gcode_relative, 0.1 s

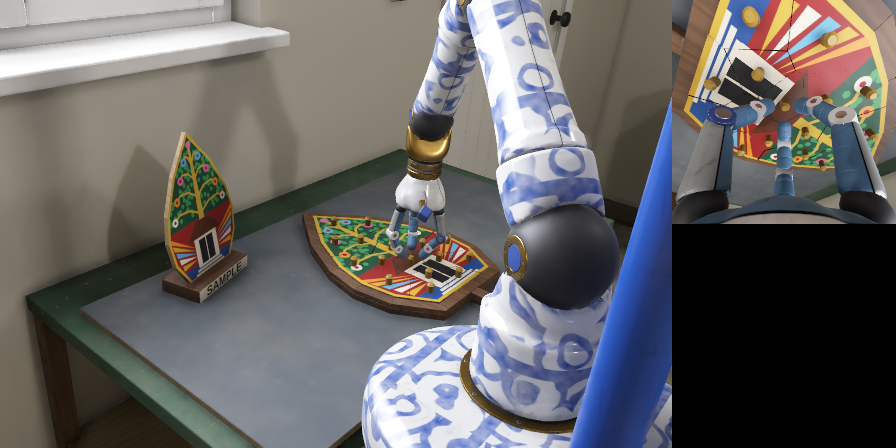R 424 -307 71, 1 0 -100, 99 14 1, 26, tips 0 -21 146, 18 11 147, -18 11 147. Base. Camera -137 612 653, 56 -69 -45, -76 -65 6

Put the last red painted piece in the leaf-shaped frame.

G91 G1 X-2.9 Y-2.8 Z23.0 A0.0 B0.0 C-2.5 S26.7
